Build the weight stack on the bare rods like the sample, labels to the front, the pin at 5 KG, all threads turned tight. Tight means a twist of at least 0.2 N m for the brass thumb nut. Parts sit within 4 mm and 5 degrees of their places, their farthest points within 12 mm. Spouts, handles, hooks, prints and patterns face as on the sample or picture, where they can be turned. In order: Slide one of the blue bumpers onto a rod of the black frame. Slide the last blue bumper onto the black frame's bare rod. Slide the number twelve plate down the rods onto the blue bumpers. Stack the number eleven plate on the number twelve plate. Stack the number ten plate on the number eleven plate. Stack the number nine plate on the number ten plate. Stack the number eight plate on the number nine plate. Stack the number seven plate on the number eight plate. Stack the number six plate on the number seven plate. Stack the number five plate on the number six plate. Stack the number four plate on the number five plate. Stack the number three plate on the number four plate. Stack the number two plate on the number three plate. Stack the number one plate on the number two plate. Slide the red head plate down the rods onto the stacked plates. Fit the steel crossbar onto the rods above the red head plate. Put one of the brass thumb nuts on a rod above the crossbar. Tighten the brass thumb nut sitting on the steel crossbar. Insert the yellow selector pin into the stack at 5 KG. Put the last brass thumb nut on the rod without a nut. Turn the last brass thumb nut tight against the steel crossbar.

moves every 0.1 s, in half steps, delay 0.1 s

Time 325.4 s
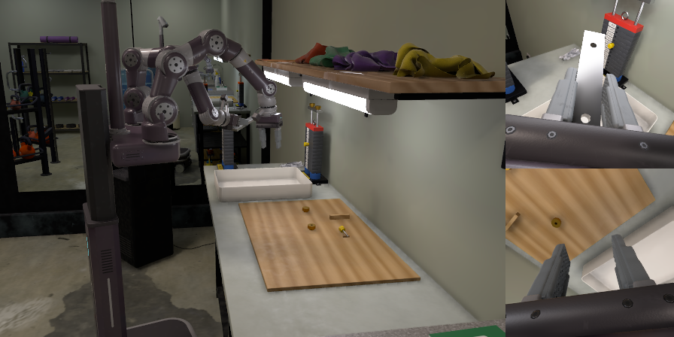C515 R520597675510599504405508531052e465496652 L487577754556526579581504442032e418505713

R538584405490444503500 L440474625493464508500
R543584409491444501500 L438474624493464508500
R549584414493444502500 L436474623491466505500
R557584417494444504500 L434472622490466503500
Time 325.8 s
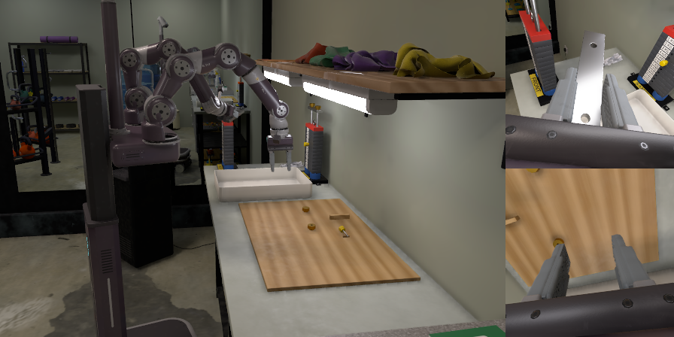C515 R530615656506600502401506489052e478509645 L475573780533534588593505463032e414498723

R564580420494446504500 L435470620490466503500
R569578420495448502500 L437468619490466503500
R573574426497452501500 L438466617489464500500
R574572433499458502500 L438464617490464498500
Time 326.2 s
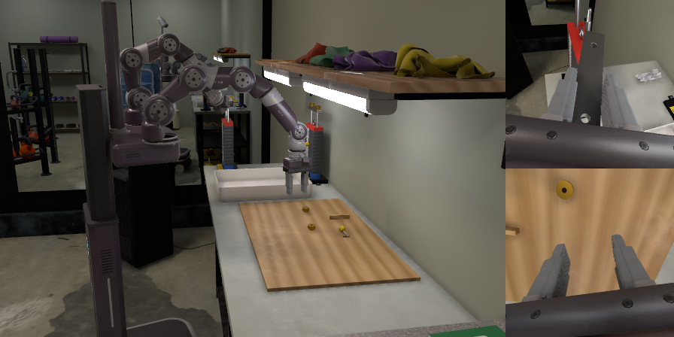C515 R545631640501600500412501453052e491529637 L461568805510543590599504487032e411494733

R559572448499468502500 L444462613491468496500
R536576469498482499500 L450462609491470494500
R514570486499492497500 L460466590495476496500
R503556497 L470474564497484497500
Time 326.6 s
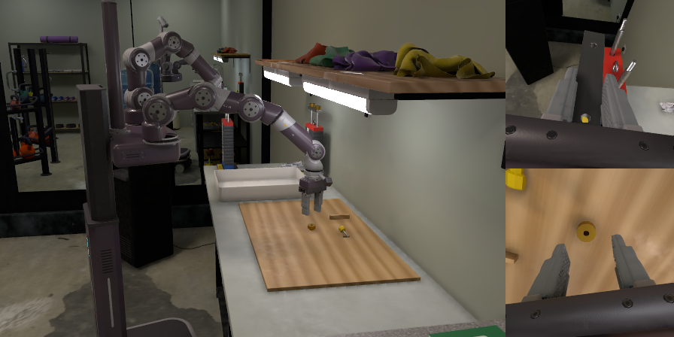C515 R554646633499600499421499439052e496551633 L451561827492550586600502508032e411493743

R498536499 L482482536499490497500
L490488513
hold
hold
